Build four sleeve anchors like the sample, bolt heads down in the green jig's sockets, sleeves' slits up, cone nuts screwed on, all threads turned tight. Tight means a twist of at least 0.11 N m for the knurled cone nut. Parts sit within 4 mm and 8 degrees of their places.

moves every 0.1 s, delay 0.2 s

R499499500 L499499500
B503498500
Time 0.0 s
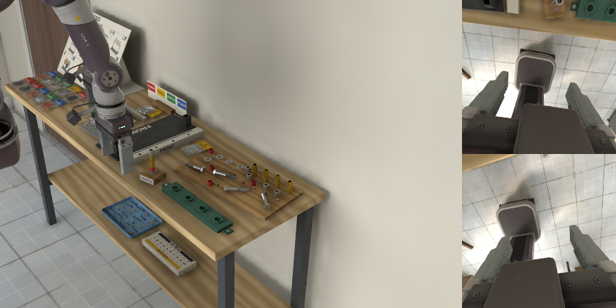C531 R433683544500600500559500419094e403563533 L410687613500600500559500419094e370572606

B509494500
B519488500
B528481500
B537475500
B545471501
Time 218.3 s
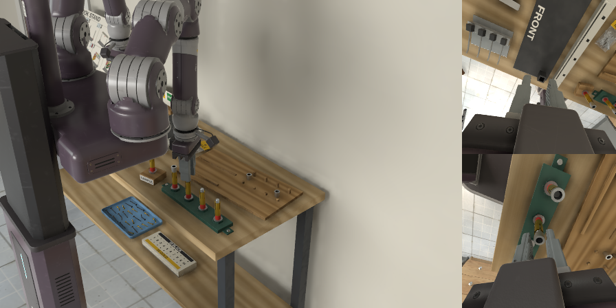C531 R471727596500600501515499599024e471600596 L414696685500600500583500444027e408575655

R500499498500445500500
R499499499501449500500
R499499499501468500500
R500499499500488499500
hold
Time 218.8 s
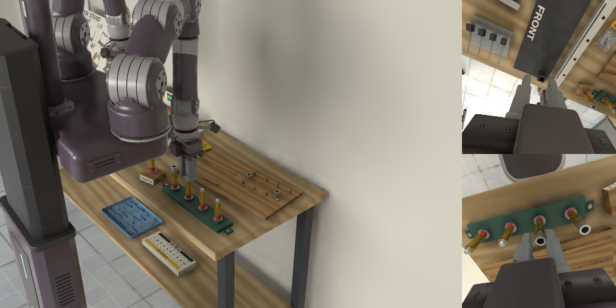C531 R471727596500600501429499571024e471600595 L414696685500600500583500444027e408575655

R500500499500500500500
hold
hold
R500499499500500500476
hold
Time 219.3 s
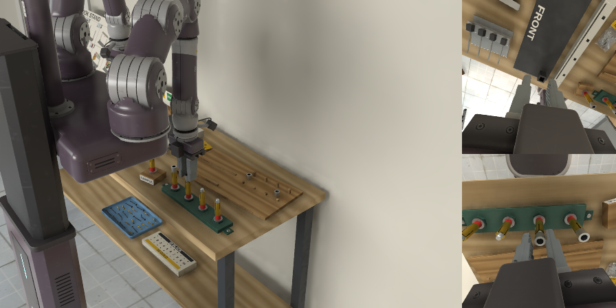C531 R471727596500600500426500567024e470600595 L414696685500600500583500444027e408575655

hold
hold
R500499499501504500500
R500499499501522500500
R500499499500542500500
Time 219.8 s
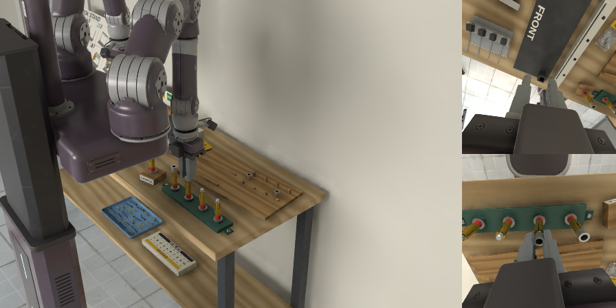C531 R471727596500600500427500569016e470600595 L414696685500600500583500444027e408575655

R500499499500552500500
R500499499500554500500
R500499499500554500500
R500499499500554500500
R500499499500554500500
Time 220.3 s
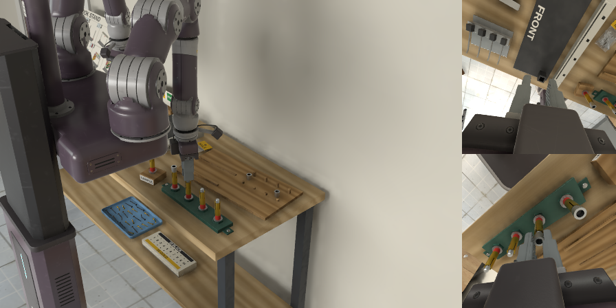C531 R471727596500600500496500600016e471600595 L414696685500600500583500444027e408575655

R500499499500554500500
R500499499500555499500
R500499499500555499500
R500499499501554500500
R500499499501554500500
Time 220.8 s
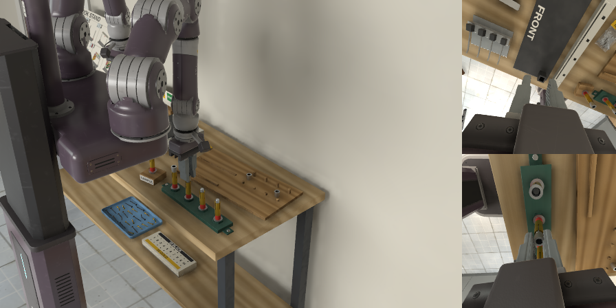C531 R471727596500600500587500550016e470601595 L414696685500600500583500444027e408575655

R500499499500554500500
R500499499500554500500
R500499499500554499500
R500499499500555499500
R500499499500555500500
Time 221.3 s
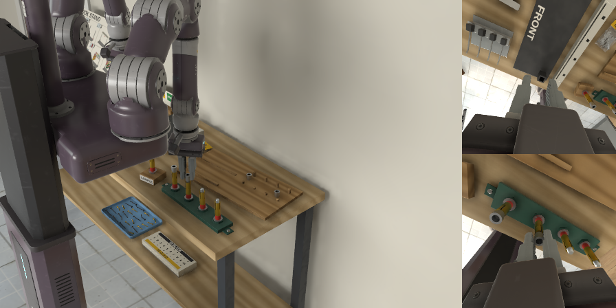C531 R471728596500600500590500457016e470601595 L414696685500600500583500444027e408575655

R500500499501554500500
R500500499501554500500
R500499499500554500500
R500499499500554500500
R500499499500554500500
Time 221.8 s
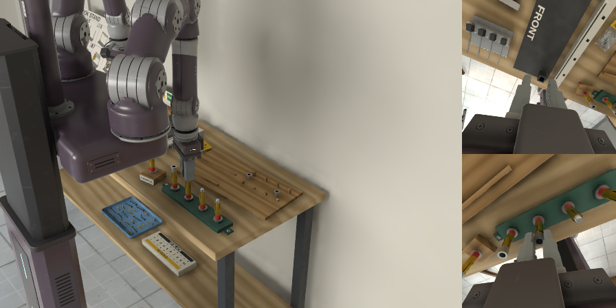C531 R471728596500600500523501403016e470601594 L414696685500600500583500444027e408575655

R500500498500554500500
R500500499500555499500
R500499499500555499500
R500499499501554500500e500500503 Le500500499
R500499499501554500500
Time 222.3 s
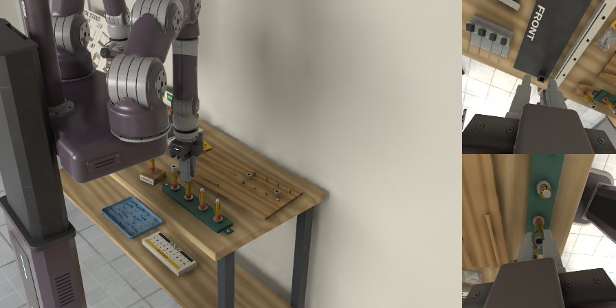C531 R471728596500600500432500427016e470601594 L414696685500600500583500444027e408575655

R500500499500551500500
R500500499500532499500
R500499499500513499500
hold
hold
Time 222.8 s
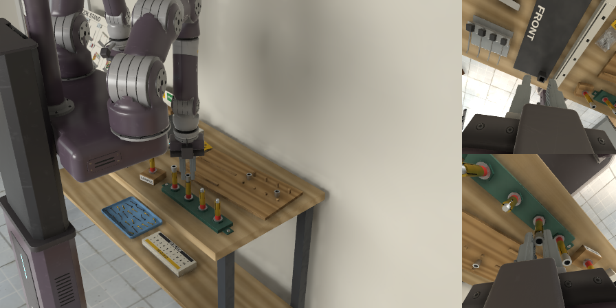C531 R471728596500600500400500495016e471601595 L414696685500600500583500444027e408575655

R500499499501499500510
R500499499501499500508
hold
hold
R499500498500497500500
